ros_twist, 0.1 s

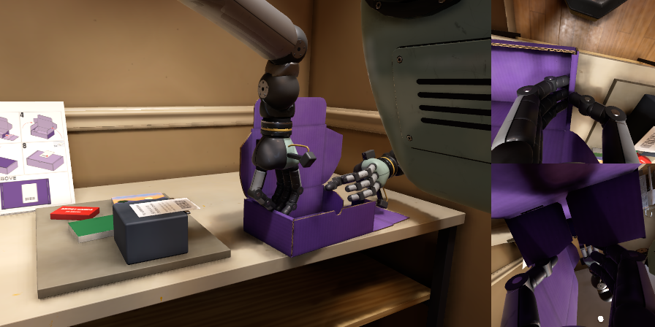R 601 -234 86, -14 97 -20, -97 -9 22, 52, tips 0 -34 145, 23 36 147, 0 35 147, -23 35 146. L 532 -12 81, 3 0 -100, -19 98 0, 0, tips 0 2 135, 23 -14 146, 0 -15 146, -23 -15 146. Base. Camera -107 340 321, 89 -41 -20, -41 -91 2

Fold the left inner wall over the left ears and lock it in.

right_twist: {linear: {x: 0.000, y: -0.006, z: -0.001}, angular: {x: 0.01, y: 0.02, z: 0.00}}
right_gripper: {position: 0.054}
right_thumb: {thumb_x: 0.000, thumb_y: 0.000, thumb_z: 0.000}
right_index: {index_x: 0.000, index_y: 0.000, index_z: 0.000}
right_middle: {middle_x: 0.000, middle_y: 0.000, middle_z: 0.000}
right_ring: {ring_x: 0.000, ring_y: 0.000, ring_z: 0.000}
left_twist: {linear: {x: -0.001, y: -0.006, z: 0.001}, angular: {x: 0.00, y: 0.00, z: 0.00}}
left_gripper: {position: 0.000}
left_thumb: {thumb_x: 0.000, thumb_y: -0.011, thumb_z: -0.005}
left_index: {index_x: 0.000, index_y: 0.017, index_z: -0.009}
left_middle: {middle_x: 0.000, middle_y: 0.000, middle_z: 0.000}
left_ring: {ring_x: 0.000, ring_y: 0.013, ring_z: 0.001}
cmd_vel: {linear: {x: 0.005, y: -0.002}, angular: {z: 0.00}}
